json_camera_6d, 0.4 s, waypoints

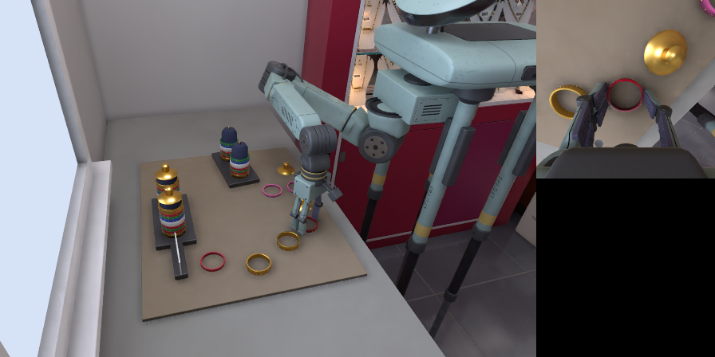R 106 112 1021, -4 82 57, 71 -38 60, 58. Base. Camera 691, 4 -82 -56
{"arm": {"position": [0.106, 0.112, 1.021], "rotation": [-0.705, -0.424, 0.569, 0.709, -0.376, 0.597], "gripper": 0.058}, "base": [0.000, 0.000, 0.000]}

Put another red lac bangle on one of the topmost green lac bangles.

{"arm": {"position": [0.090, 0.063, 1.015], "rotation": [-0.717, -0.418, 0.558, 0.696, -0.384, 0.607], "gripper": 0.049}, "base": [0.000, 0.000, 0.000]}
